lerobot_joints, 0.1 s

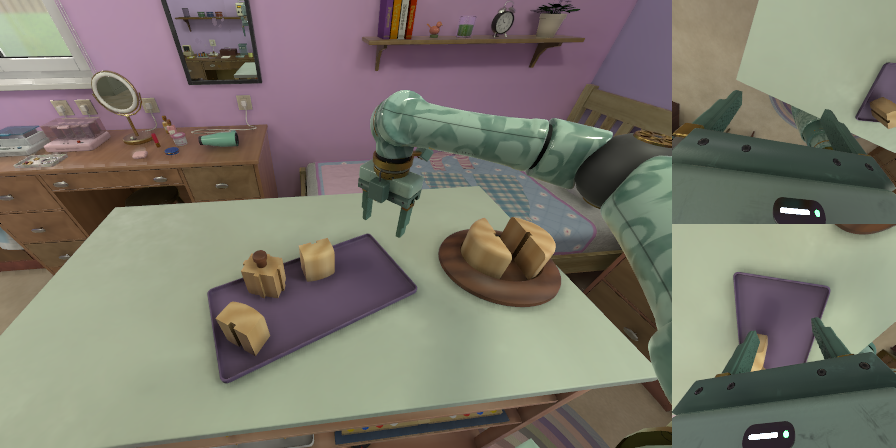R joints 99 49 -89 95 128 -113 -34, 514 -268 1018, 0 0 -100, -88 -47 0, 74. L joints 116 64 -95 88 144 -128 71, 490 417 1113, 0 0 -100, 0 -100 0, 110. Torso joints 326. Base. Camera 150 -29 1371, 72 -26 -65, -34 -94 0
{"right_j1.pos": 99.2, "right_j2.pos": 48.6, "right_j3.pos": -88.7, "right_j4.pos": 95.1, "right_j5.pos": 128.4, "right_j6.pos": -113.1, "right_j7.pos": -34.2, "right_grip.pos": 67, "left_j1.pos": 116.2, "left_j2.pos": 63.6, "left_j3.pos": -94.9, "left_j4.pos": 87.9, "left_j5.pos": 143.8, "left_j6.pos": -128.2, "left_j7.pos": 70.6, "left_grip.pos": 100, "t1.pos": 326.2, "forward.pos": 0.0, "left.pos": 0.0, "turn_left.pos": 0.0}

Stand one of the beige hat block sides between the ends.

{"right_j1.pos": 100.3, "right_j2.pos": 42.2, "right_j3.pos": -90.9, "right_j4.pos": 92.1, "right_j5.pos": 128.2, "right_j6.pos": -111.1, "right_j7.pos": -22.8, "right_grip.pos": 67, "left_j1.pos": 116.2, "left_j2.pos": 63.6, "left_j3.pos": -94.9, "left_j4.pos": 87.8, "left_j5.pos": 143.8, "left_j6.pos": -128.2, "left_j7.pos": 70.5, "left_grip.pos": 100, "t1.pos": 326.2, "forward.pos": 0.1, "left.pos": -0.1, "turn_left.pos": 0.0}
